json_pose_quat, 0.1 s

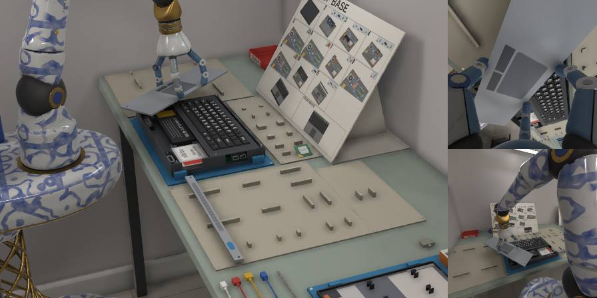R 429 144 71, 7 -11 -99, 59 -80 13, 115, tips 0 -68 148, 50 41 145, -51 40 145. Base. Camera -65 -1623 832, 29 84 -46, 94 -34 -3
{"arm": {"position": [0.429, 0.144, 0.071], "rotation": [0.062, 0.948, 0.312, 0.015], "gripper": 0.115, "thumb": [0.000, -0.068, 0.148], "index": [0.050, 0.041, 0.145], "middle": [-0.051, 0.040, 0.145]}, "base": [0.000, 0.000, 0.000]}

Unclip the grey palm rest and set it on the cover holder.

{"arm": {"position": [0.438, 0.171, 0.071], "rotation": [0.064, 0.968, 0.241, 0.014], "gripper": 0.100, "thumb": [0.000, -0.041, 0.148], "index": [0.049, 0.028, 0.146], "middle": [-0.049, 0.028, 0.146]}, "base": [0.000, 0.000, -0.001]}
